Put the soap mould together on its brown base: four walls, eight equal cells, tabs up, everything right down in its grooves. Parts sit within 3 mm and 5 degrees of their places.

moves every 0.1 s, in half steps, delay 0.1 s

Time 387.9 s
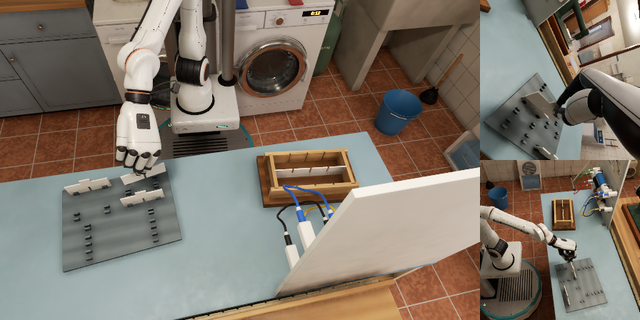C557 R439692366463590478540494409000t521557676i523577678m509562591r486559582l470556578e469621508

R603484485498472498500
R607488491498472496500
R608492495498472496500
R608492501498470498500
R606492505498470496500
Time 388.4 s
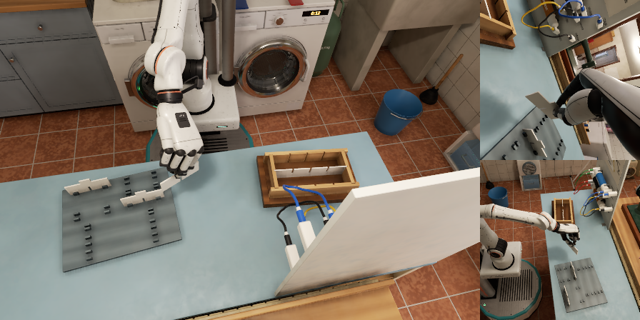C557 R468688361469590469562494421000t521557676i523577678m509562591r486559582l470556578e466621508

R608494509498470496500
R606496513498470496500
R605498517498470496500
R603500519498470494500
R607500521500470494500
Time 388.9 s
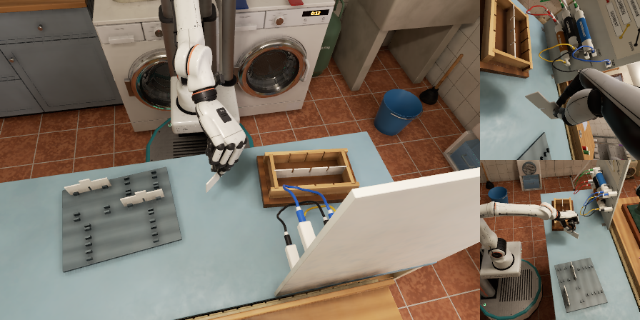C557 R494686363478589461579493439000t521557676i523577678m509562591r486559582l470556578e463621506

R605500523500472496500
R603500525500474496500
R605502527500472494500
R603504527500472494500
R605504527500474494500
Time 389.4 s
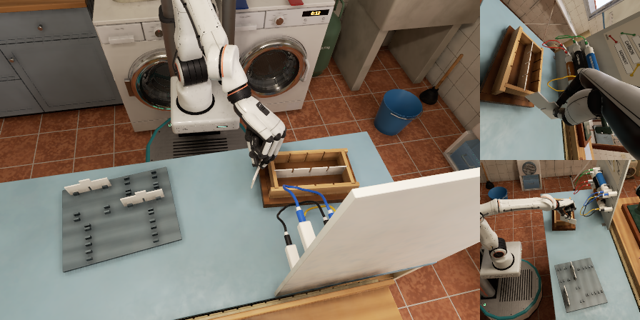C557 R526686369491590456593491463000t521557676i523577678m509562591r486559582l470556578e462620501

R605506527500476496500
R603506525500476496500
R603508525500476494500
R603510523500476494500
R601512521500478494500
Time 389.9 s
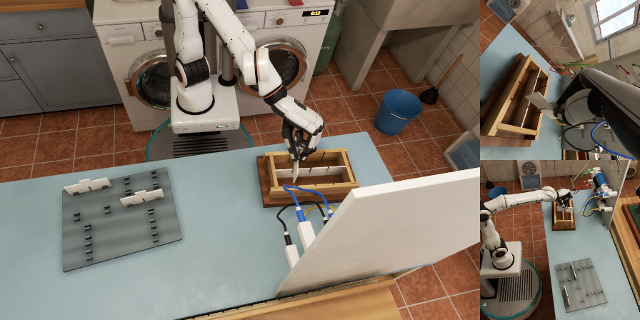C557 R556688375503590456598490485000t521557676i523577678m509562591r486559582l470556578e466619492

R599514518500480496500
R585518516500484496500
R574520511502486494500
R548518506500490494500
R524518503500494496500
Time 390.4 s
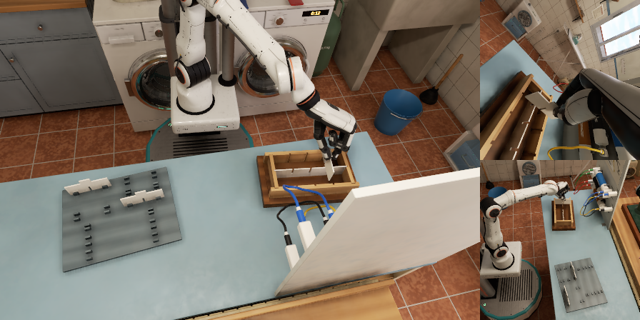C557 R581692380511590458599488501000t521557676i523577678m509562591r486559582l470556578e475621481

hold
R500502502
hold
hold
R498498500
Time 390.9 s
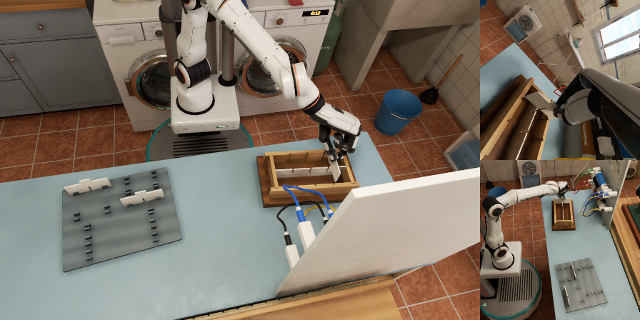C557 R585695380513590458599487504000t521557676i523577678m509562591r486559582l470556578e477621479

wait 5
R496496502
hold
hold
hold
R498500502
R498504500
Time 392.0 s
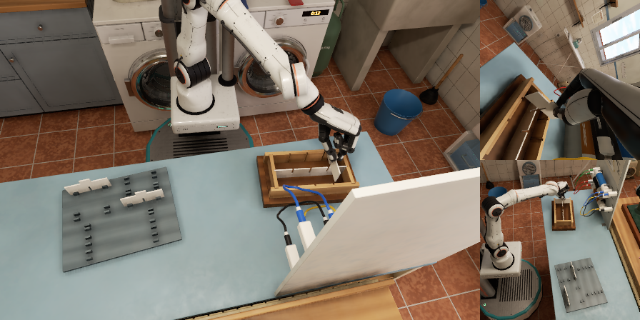C557 R585695380514590458599487504000t521557676i523577678m509562591r486559582l470556578e477621479

R498508500
R498510502500502500500
R496508502
R496506502
R498506500
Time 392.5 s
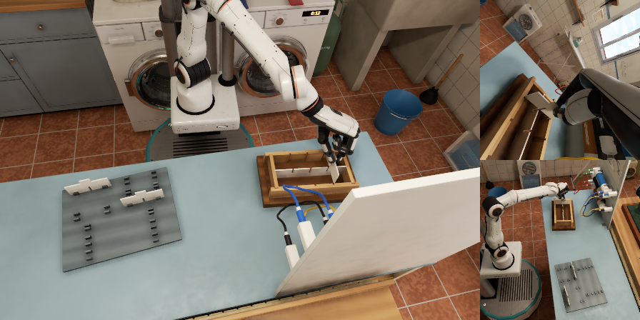C557 R584698380513590458599487503000t521557676i523577678m509562591r486559582l470556578e477621479

R498506500
R498508502
R498508502
R498508502
R498508502
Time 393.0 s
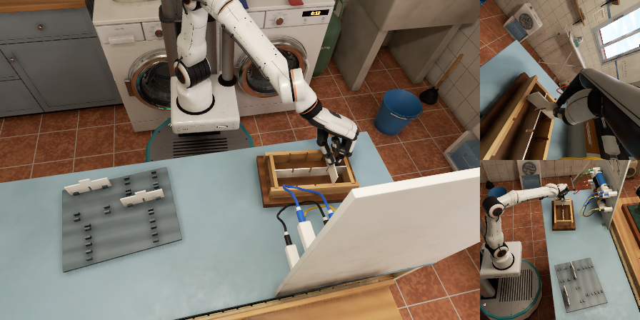C557 R584700380513590458599487503000t521557676i523577678m509562591r486559582l470556578e477621478

R498508502
R498510502
R498510500
R498510500
R498508502
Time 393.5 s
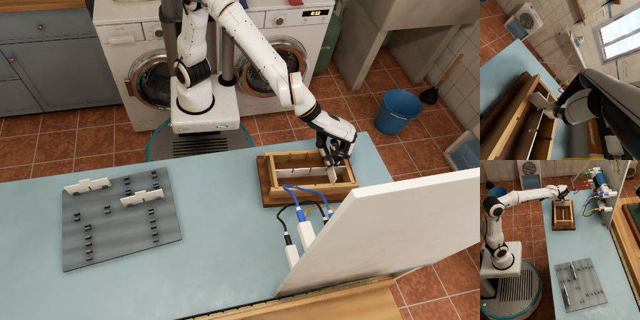C557 R584703380513590458599487503000t521557676i523577678m509562591r486559582l470556578e478621478

R498508502
R498508502
R498510500
R498510500
R498510502
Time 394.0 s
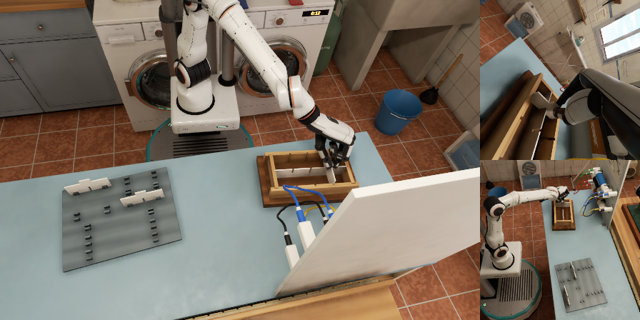C557 R584706380513590458599487503000t521557676i523577678m509562591r486559582l470556578e478622477

R498508502
R498508502
R498508502
R498508502
R498508500
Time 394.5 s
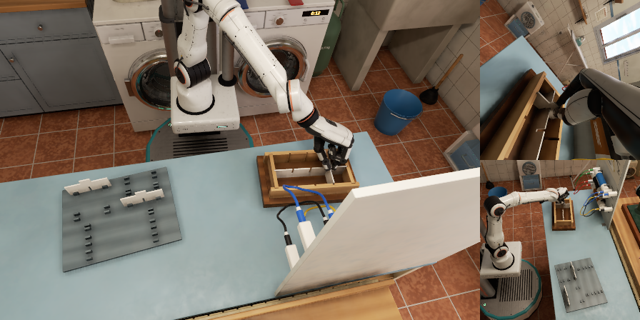C557 R584709380513590458599487503000t521557676i523577678m509562591r486559582l470556578e479622477

R498508500
R498506502
hold
hold
Rt499496499i499504500m499497499r499497500l500497499
Rt500497498
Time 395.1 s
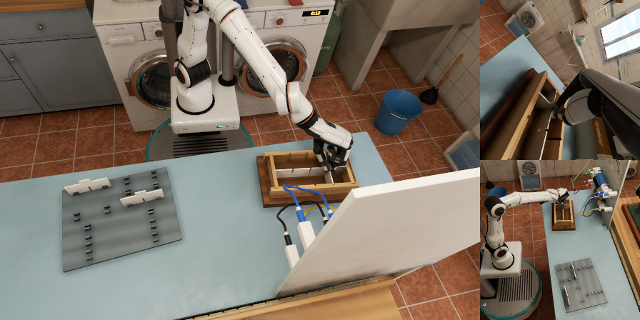C557 R584711380513590458599487503000t521557676i523577678m509562591r486559582l470556578e479622476

Rt501497498m499497499
Rt501493500i500504500m499498500r500498501l501500500
Rt499494501i501504500m499498501
Rt498497502
Ri501502500
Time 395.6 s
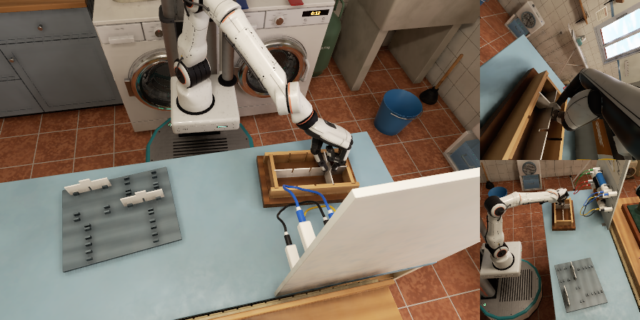C557 R584711380513590458599487503000t521550675i523582678m508558590r486554583l469554577e479622476

Rt499500501i502501500
hold
Ri502500500
Ri502500500
hold
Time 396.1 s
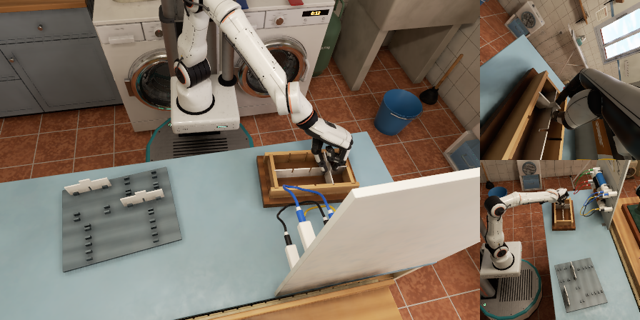C557 R584711380513590458599487503001t519549676i526584678m507557591r486554583l469554577e479622476

R498496500i502500500
R498486502i502501500
R496472502
R486452499498504500500i501500500
R472442495498508502500
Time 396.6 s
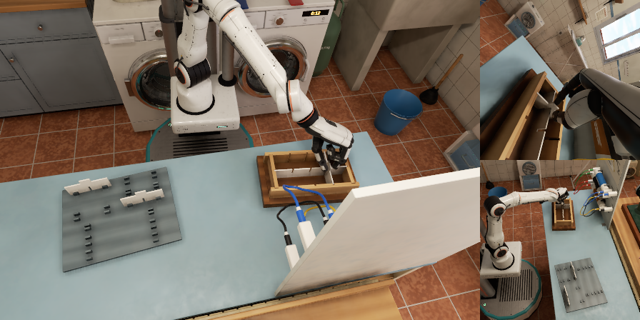C557 R584708380513590458599487503001t519549676i529585678m507557591r486554583l469554577e478622477

R446450490496516502500
R421466480494526502500
R403480476492532504500
R399486473492532506500
R395490469492532506500
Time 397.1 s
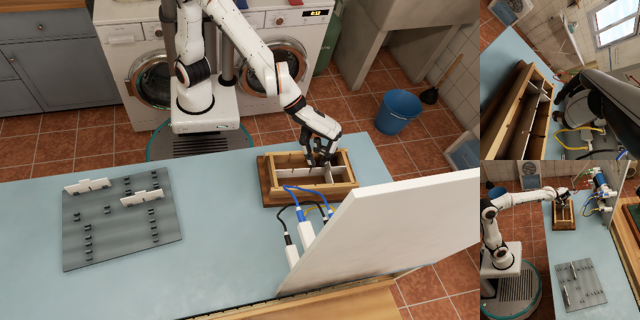C557 R570698377506588453599487488001t519549676i530584678m507557591r486554583l469554577e469620487

R395492467494532506500
R395494467494532508500
R395496467494532508500
R397498467494530508500
R395498465494530508500
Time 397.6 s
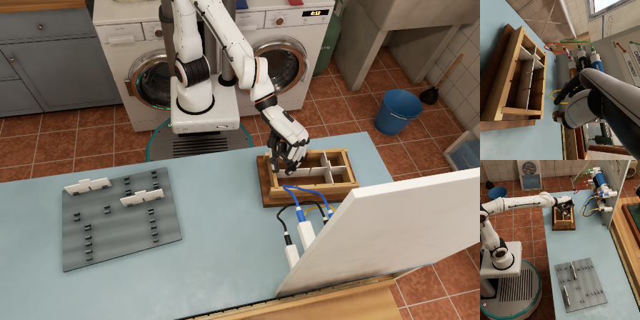C557 R539695367486585449590490458001t519549676i530584678m507557591r486554583l469554577e463619497

R395500467494528510500
R391500467494528510500
R391502469496528510500
R393502471496528510500
R395504475496526510500
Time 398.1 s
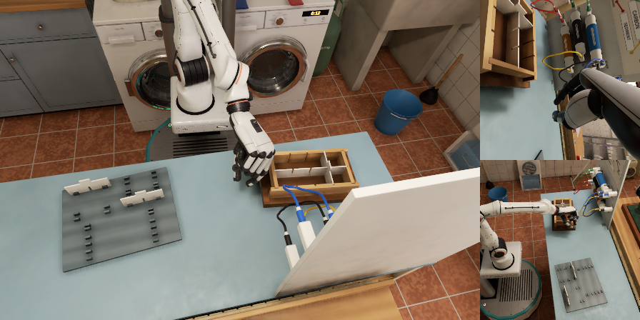C557 R512695360470582451578491439001t519549676i530584678m507557591r486554583l469554577e462620501

R393506479496526508500
R391506483496526508500
R389506485496526510500
R390508489496524510500
R390510495496524510500
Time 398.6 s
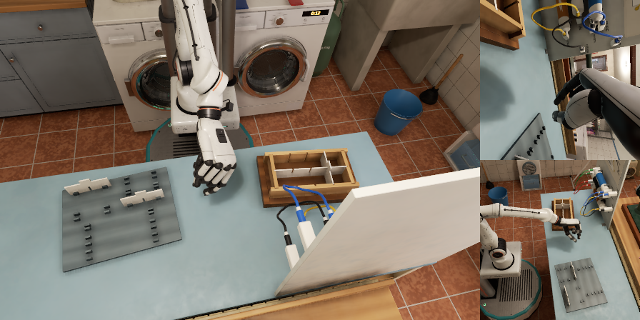C557 R482697354455578457562493422001t519549676i530584678m507557591r486554583l469554577e463620503

R390510501498524510500
R392512505498522508500
R395516509498520508500
R399518513498520508500
R407522518500518508500
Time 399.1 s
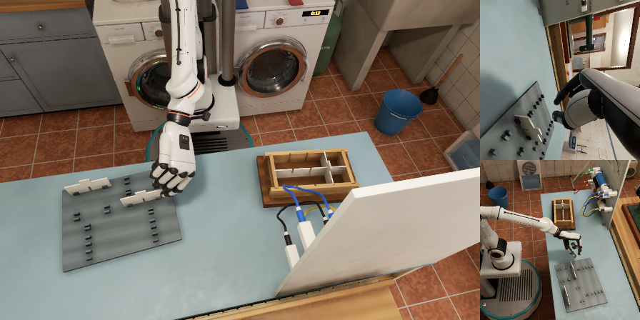C557 R450700355441574467543494410001t519549676i530584678m507557591r486554583l469554577e465620503

R425524519500514508500
R453520514500508506500
R476518509500506504500
R490510504
hold
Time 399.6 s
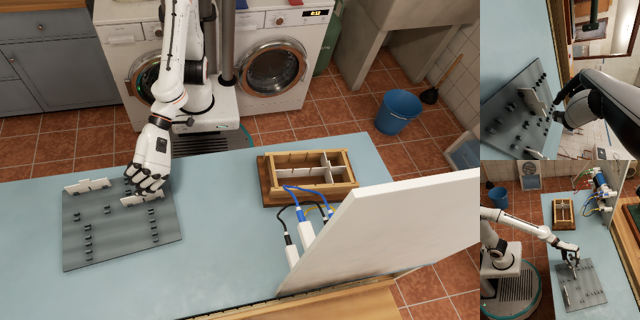C557 R433705359435571473534495406001t519549676i530584678m507557591r486554583l469554577e466620503

R500500500500500500500
hold
hold
hold
R498508502502500500500
R498518500
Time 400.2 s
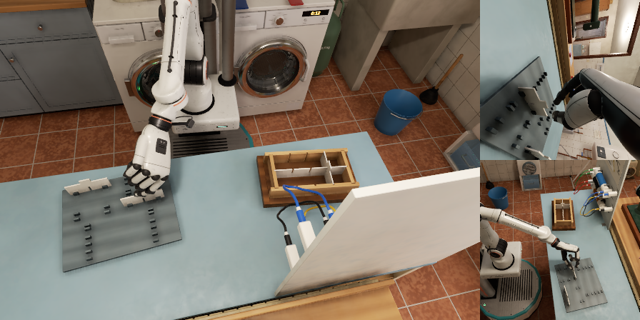C557 R432706359434571473533495406001t519549676i530584678m507557591r486554583l469554577e466620502

R498524500502502500500
R500526500
R500524500
R500520500
R500516502
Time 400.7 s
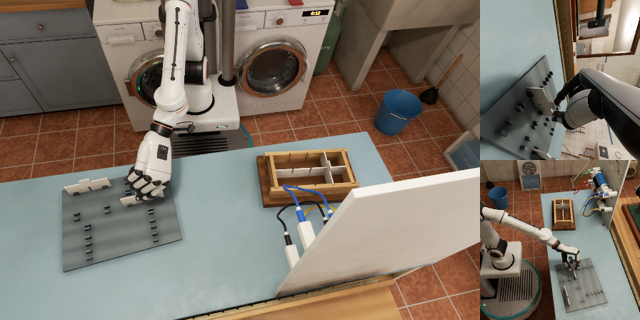C557 R432713359434571475532496405001t519549676i530584678m507557591r486554583l469554577e466620499

R500512502
R500506500
hold
hold
hold
Rt502504500i492498500m501504515r500503511l501502507
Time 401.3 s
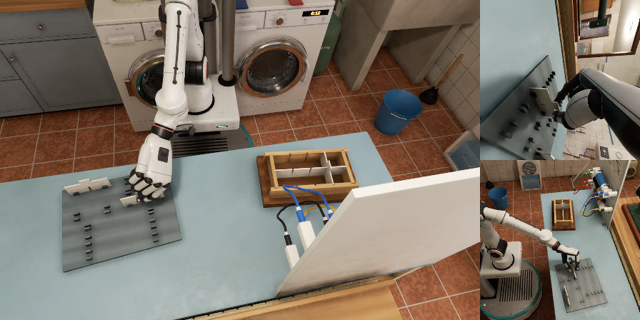C557 R432715359434571475532496405001t519549676i530584678m507557591r486554583l469554577e466619497

hold
Rt502504500i495497500
Rt501503500i500496500
Rt501503500i501496500m500501500
Rt500503500i500495500
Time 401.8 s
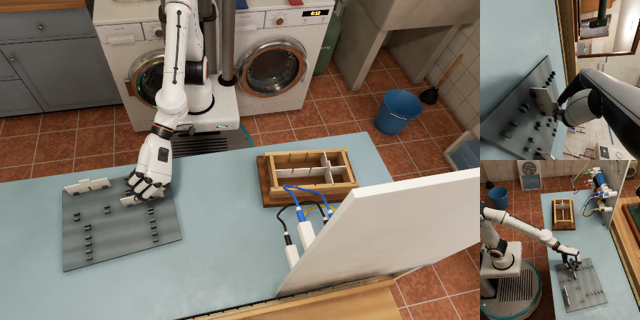C557 R432715359434571475532496405000t521554676i523581678m508561606r486557594l470556584e466619497

Rt500503500i500496500
Rt500499500i500499500
Rt501506498i501494497m500500498r500500498l500500499
Rt501513496i502487495m501500495r500500496l500500496
Rt502517494i503484494r500500496l501500496
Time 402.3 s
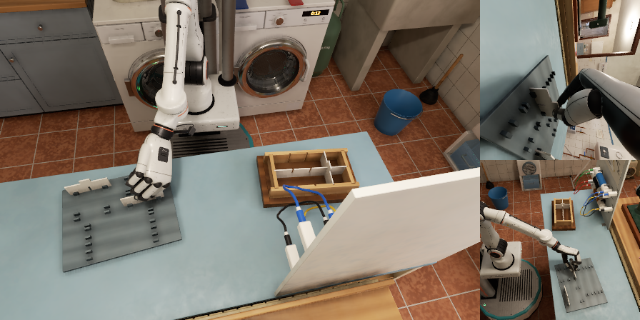C557 R432715359434571475532496405000t521556676i523577678m508562604r486557593l470556584e466619497

Rm500500495r500500496l501501496
Rm500500496r500500496l501501496
Rm500500496r500501496
Rm500500496r500501496l500501497
Rm500500496r500501496l500501497
